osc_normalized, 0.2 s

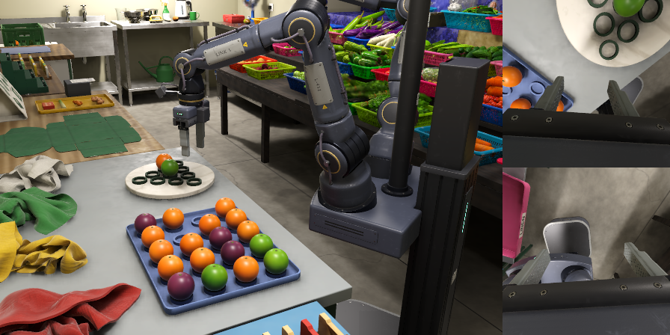R 385 -225 330, 0 0 -100, 0 -100 0, 110. L 410 384 148, 0 0 -100, 18 -98 0, 64. Base. Camera -442 1309 586, 54 -76 -37, -81 -58 0

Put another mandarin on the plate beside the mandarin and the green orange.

[0.000, 0.000, 0.000, 0.000, 0.000, 0.000, -1.00, -0.278, 0.096, -0.090, -0.005, -0.006, 0.044, -0.16, 0.000, 0.000, 0.000]
